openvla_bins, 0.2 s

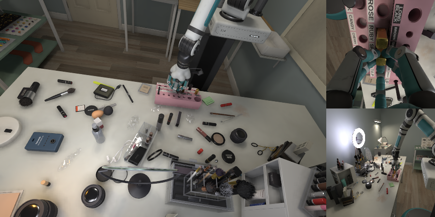R 70 -116 822, -15 58 80, -80 40 -44, 15, tips 0 -14 146, 15 -4 146, 9 14 147, -9 12 146, -15 -4 146. Base. Camera 661, 14 -59 -80

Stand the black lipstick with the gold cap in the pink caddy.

128 129 129 128 128 128 0 128 126 130 131 127 130 130 131 130 126 131 131 125 127 130 128 128 128
